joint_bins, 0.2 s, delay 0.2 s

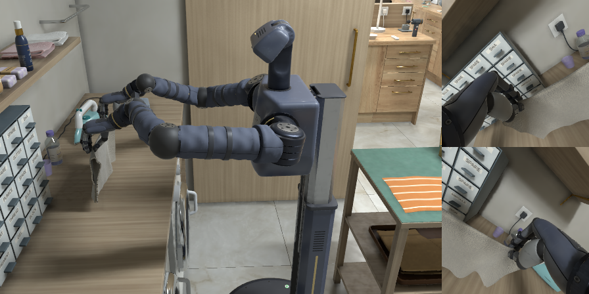R joints 62 44 -45 100 34 -71 41, 678 -249 1132, 38 0 -93, 93 0 38, 0, tips 14 32 123, 21 46 124, 5 46 125, -12 47 122, -28 49 109. L joints 99 14 -97 86 41 -71 84, 681 -16 1132, 38 0 -93, -93 1 -38, 0, tips 18 -32 123, 22 -48 125, 5 -45 124, -12 -47 121, -27 -49 109. Torso joints 744. Base. Camera 296 1268 1774, -4 -89 -45, -100 5 -1

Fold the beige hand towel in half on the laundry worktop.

128 128 128 128 128 128 128 1 128 128 128 128 128 128 128 128 128 128 128 128 128 128 128 128 128 128 128 128 128 128 0 128 128 128 128 128 128 128 128 128 128 128 128 128 128 128 128 128 128 128
